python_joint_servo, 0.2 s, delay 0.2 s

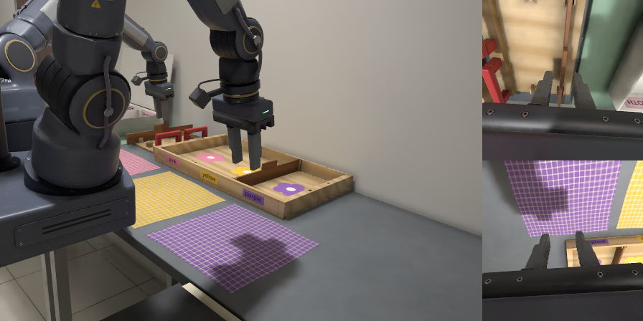R joints -5 -1 -26 134 -28 32 -1, 313 -320 953, 20 0 -98, -1 100 0, 36. L joints 21 49 8 72 -31 49 0, 595 365 872, 15 0 -99, 0 100 0, 28. Torso joints 531. Base. Camera -217 -819 1192, 68 66 -31, 71 -70 6
right.servo_j([-0.082, -0.019, -0.449, 2.336, -0.489, 0.558, -0.025])
right.gripper.move(0.036)
left.servo_j([0.373, 0.850, 0.146, 1.254, -0.537, 0.859, 0.006])
left.gripper.move(0.028)
torso.move(0.531)
base.move(0.000, 0.000, 0.000)

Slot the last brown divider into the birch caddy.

left.servo_j([0.383, 0.914, 0.127, 1.253, -0.550, 0.791, 0.014])
